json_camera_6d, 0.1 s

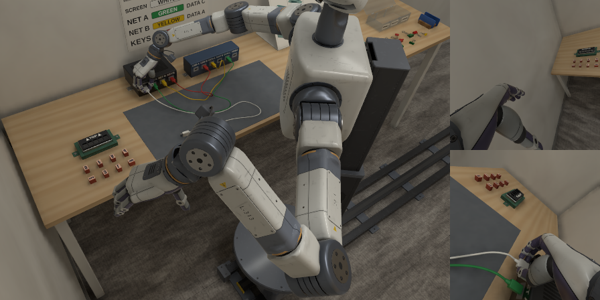R -335 -264 1609, -5 67 74, -82 40 -42, 14, tips 16 33 124, 24 62 125, 6 62 125, -10 43 56, -22 42 51. L -135 100 729, -4 66 75, 99 11 -4, 96, tips 15 12 123, 21 -106 124, 4 -106 125, -13 -107 122, -28 -104 102. Base. Camera 1097, 4 -66 -75
{"right": {"position": [-0.335, -0.264, 1.609], "rotation": [0.576, 0.622, -0.530, -0.816, 0.401, -0.416], "gripper": 0.014, "thumb": [0.016, 0.033, 0.124], "index": [0.024, 0.062, 0.125], "middle": [0.006, 0.062, 0.125], "ring": [-0.010, 0.043, 0.056], "little": [-0.022, 0.042, 0.051]}, "left": {"position": [-0.135, 0.100, 0.729], "rotation": [0.105, -0.745, 0.658, 0.994, 0.105, -0.039], "gripper": 0.096, "thumb": [0.015, 0.012, 0.123], "index": [0.021, -0.106, 0.124], "middle": [0.004, -0.106, 0.125], "ring": [-0.013, -0.107, 0.122], "little": [-0.028, -0.104, 0.102]}, "base": [0.000, 0.000, 0.000]}

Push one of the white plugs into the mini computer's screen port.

{"right": {"position": [-0.336, -0.262, 1.607], "rotation": [0.547, 0.639, -0.541, -0.835, 0.374, -0.403], "gripper": 0.000, "thumb": [0.015, 0.060, 0.113], "index": [0.021, 0.047, 0.120], "middle": [0.005, 0.050, 0.120], "ring": [-0.010, 0.044, 0.056], "little": [-0.022, 0.042, 0.051]}, "left": {"position": [-0.136, 0.099, 0.729], "rotation": [0.105, -0.745, 0.659, 0.994, 0.105, -0.039], "gripper": 0.096, "thumb": [0.015, 0.012, 0.123], "index": [0.021, -0.106, 0.124], "middle": [0.004, -0.106, 0.125], "ring": [-0.013, -0.107, 0.122], "little": [-0.028, -0.104, 0.102]}, "base": [0.000, 0.000, 0.000]}
